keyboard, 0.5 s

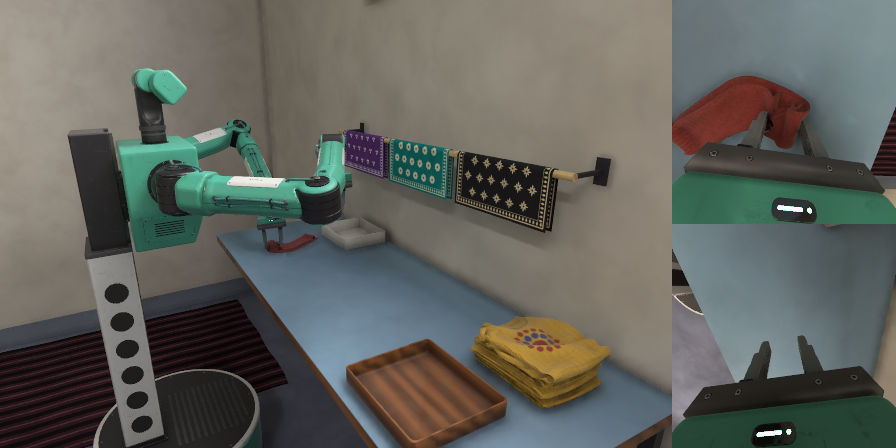R -16 404 1379, 0 100 1, 89 -1 46, 40. L -262 615 1643, 4 100 0, -97 4 -24, 48. Base. Camera 637, -1 31 95, 100 3 0

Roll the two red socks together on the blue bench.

L> a1 s1 x6
